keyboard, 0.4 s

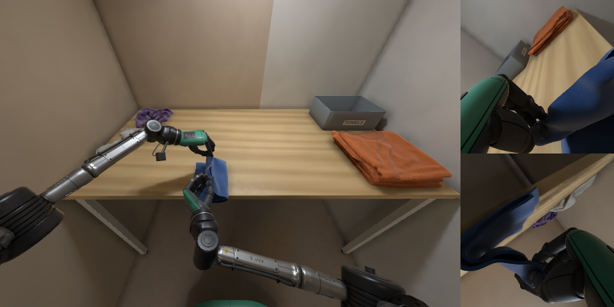R -70 415 326, 35 -4 94, -87 35 34, 0, tips 19 48 121, 21 62 127, 3 48 123, -13 49 122, -28 51 109. L -86 416 468, 37 90 22, -91 40 -14, 0, tips 14 -38 124, 22 -54 127, 3 -52 126, -13 -47 122, -27 -49 109. Base. Head 0 34. Camera 507, 0 66 75, 100 0 0

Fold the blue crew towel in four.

R> a23 f19 q1 l8 L> a15 f14 i1 e1 l3 x1 thumb 0 -1 1
